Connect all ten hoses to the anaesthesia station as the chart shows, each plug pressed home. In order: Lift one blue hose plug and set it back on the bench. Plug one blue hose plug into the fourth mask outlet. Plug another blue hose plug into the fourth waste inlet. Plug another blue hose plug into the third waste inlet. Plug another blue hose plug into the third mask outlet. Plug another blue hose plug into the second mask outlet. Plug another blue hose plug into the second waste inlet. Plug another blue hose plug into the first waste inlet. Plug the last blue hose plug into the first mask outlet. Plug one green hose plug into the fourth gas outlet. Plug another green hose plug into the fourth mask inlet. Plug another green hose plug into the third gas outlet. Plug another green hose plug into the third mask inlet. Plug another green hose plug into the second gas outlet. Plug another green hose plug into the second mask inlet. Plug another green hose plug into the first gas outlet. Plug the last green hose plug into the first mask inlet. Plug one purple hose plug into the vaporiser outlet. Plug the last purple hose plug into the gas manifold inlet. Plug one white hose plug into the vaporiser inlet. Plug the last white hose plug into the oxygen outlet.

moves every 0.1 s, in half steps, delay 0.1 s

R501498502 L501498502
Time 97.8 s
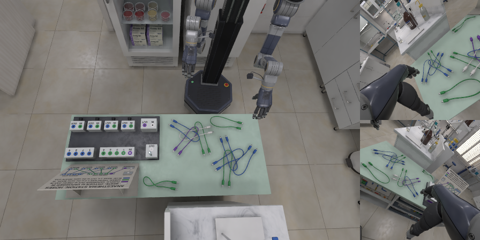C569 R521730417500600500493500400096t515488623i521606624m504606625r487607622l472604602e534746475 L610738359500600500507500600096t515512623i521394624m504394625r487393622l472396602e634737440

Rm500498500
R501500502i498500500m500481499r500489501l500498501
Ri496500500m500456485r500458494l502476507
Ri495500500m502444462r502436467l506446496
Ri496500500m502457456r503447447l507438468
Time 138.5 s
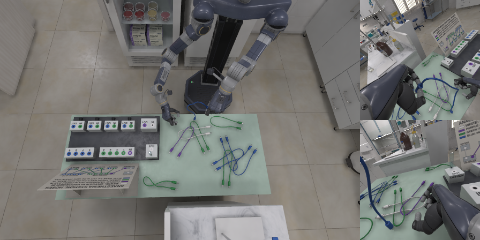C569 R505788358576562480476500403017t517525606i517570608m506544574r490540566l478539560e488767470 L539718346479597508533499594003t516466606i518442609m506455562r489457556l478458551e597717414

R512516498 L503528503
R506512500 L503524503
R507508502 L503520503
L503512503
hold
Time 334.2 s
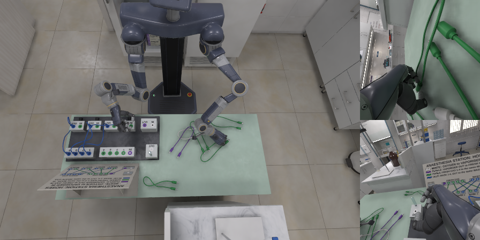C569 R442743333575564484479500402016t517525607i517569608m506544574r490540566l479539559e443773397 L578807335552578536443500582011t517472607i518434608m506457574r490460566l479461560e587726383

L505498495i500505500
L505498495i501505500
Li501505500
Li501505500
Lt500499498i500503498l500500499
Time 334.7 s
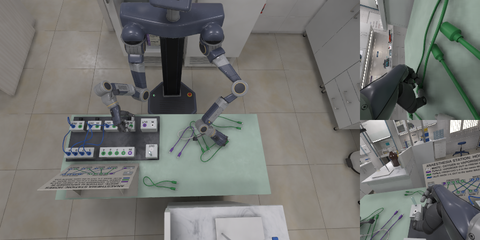C569 R442743333575564484479500402016t517525607i517569608m506544574r490540566l479539559e443773397 L579807333552578536443500582003t517467607i518441609m506457574r490460566l479461560e587726383

Lt501492495i501508495m500500497r500500497l500500498
L500492502t502485492i503513491l501500497
L500484502t502485492i503514491m500500497r500500497
L500474502t502483491i503516491m500500497r500500497l501499497
L498470502m500500497r500500497
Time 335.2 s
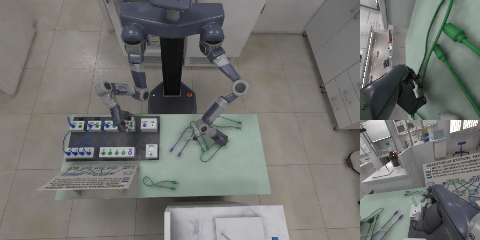C569 R442743333575564484479500402016t517525607i517569608m506544574r490540566l479539559e443773397 L579805333552578536443500582002t518467606i518442608m506457571r490460563l479461557e588726383

L500480500i503516490m500500497l500500498
Lt502483490m500500497r500500497l500500498
L500498502
Lm500500497r500499497l500499498
R504500501 L500494502
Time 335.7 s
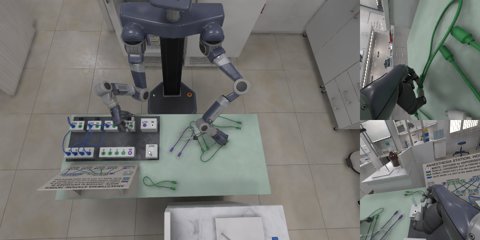C569 R442743333575564484479500402016t517525607i517569608m506544574r490540566l479539559e443773397 L579802333552578536443500582002t518467607i519442608m507456566r491460559l479460554e589724383

R525508504500498500500 L500470502
R550518505 L503442504498504502500t502482489i503517489m500499498r499499498l500499498e520462509
R574524505500496500500 L515420503494510511500e546438528
R591530506500494498500 L525406506489516520500
R596532505500494498500 L532406506486522525500m500499499r500498499
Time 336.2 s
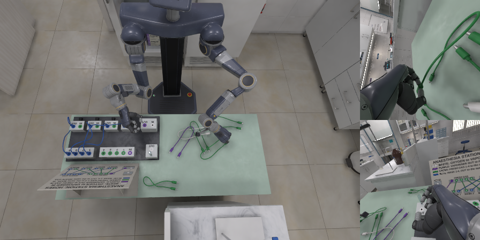C569 R455748333575564486482500402016t517525607i517569608m506544574r490540566l479539559e447776403 L581788333549582530448500585003t518467607i519442608m507455563r490459556l478459551e594715386

R596532505498496500500 L534412506486524525500e573446588
R594534505498496500500 L534414506489522526500e562450592
R594534505500496498500 L534416506489522528500e552458598
R594534503500494498500 L534418506489524528500
R594534503500494498500 L531418504491524528500
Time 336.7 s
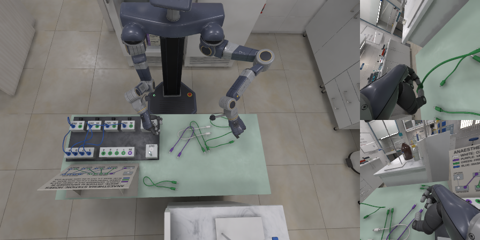C569 R483757334576564490487500401016t517525607i517569608m506544574r490540566l479539559e452782418 L590764333531595511468500595003t518467607i519442608m506455563r490457556l478459551e613700411

R594534505500496498500 L531418504493522528500
R594534505500496498500 L533418504493522528500
R592534506500494498500 L532418506495522529500e512504555
R592534506500494500500 L532418506497522529500e506506535
R594534503498496500500 L529424503497522527500e505516517
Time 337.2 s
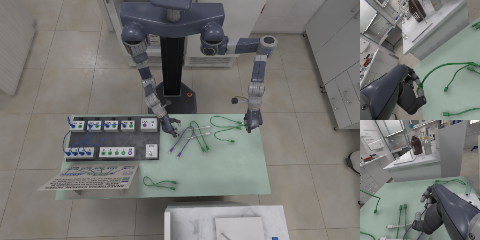C569 R510767335578563494492500400016t517525607i517569608m506544574r490540566l479539559e453783424 L598742334505600501489500599003t518467607i519442608m506455563r490457556l478459551e620699432

R594532503498496498500 L525432504498522525500e502514502
R594532505500496498500 L523438504500520522500
R592534506500496498500 L519444505502516520500
R592532504500496498500 L511454504500510512500
R592532504500494498500 L500464502
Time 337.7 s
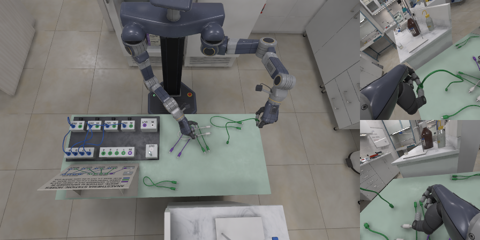C569 R537777335578562498497500400016t517525607i517569608m506544574r490540566l479539559e458782423 L605725335484599501507500600003t518467607i519442608m506455563r490457556l478459551e621701433

R592532504 L496472503500500500500
R592532504500496500500 L496482503
R592534504500496500500 L498500502
R588536502500496498500 L498516502e501502504
R567532502 L498524502
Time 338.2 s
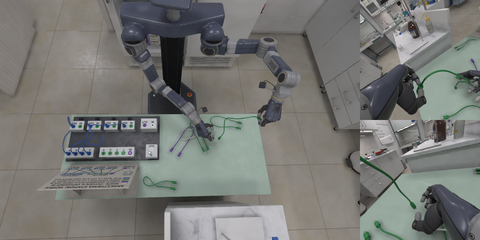C569 R563787336578562502502500400016t517525607i517569608m506544574r490540566l479539559e468777417 L605721335483599501508500600003t518467607i519442608m506455563r490457556l478459551e620700431

R541524503 L498524502
R517512503 L496514503
hold
R496498501
hold
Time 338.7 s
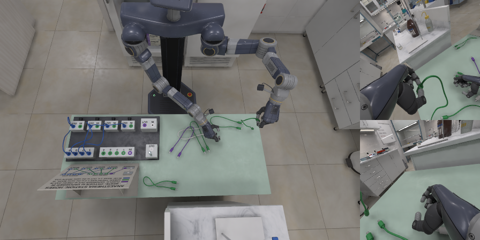C569 R572792336579562502503500400016t517525607i517569608m506544574r490540566l479539559e474774415 L605725335483599501508500600003t518467607i519442608m506455563r490457556l478459551e621702433

hold
hold
R498498500
hold
R496496501
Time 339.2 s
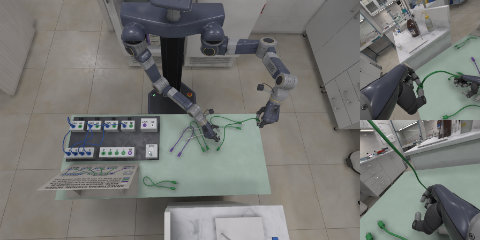C569 R572792336579562502503500400016t517525607i517569608m506544574r490540566l479539559e474774415 L605725335483599501508500600003t518467607i519442608m506455563r490457556l478459551e621702433

hold
R498498500
hold
hold
hold
